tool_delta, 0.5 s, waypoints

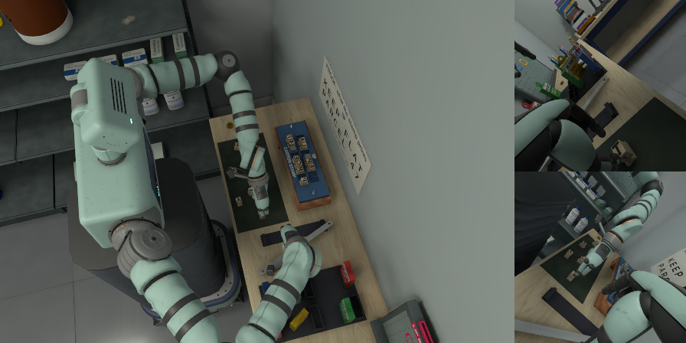R 36 1143 355, 0 100 0, -16 0 99, 60, tips 13 -11 103, 13 88 104, 5 36 63. L -41 1268 509, 0 100 0, -32 0 95, 15, tips 13 -20 104, 13 -59 105, 6 -36 62. Base. Camera 1321, -4 89 45, 100 4 0

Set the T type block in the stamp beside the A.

R500500500500500500501t500500500i501501500m500500500 L501499524500500500499t500500500i500501500m500500500 B500500500
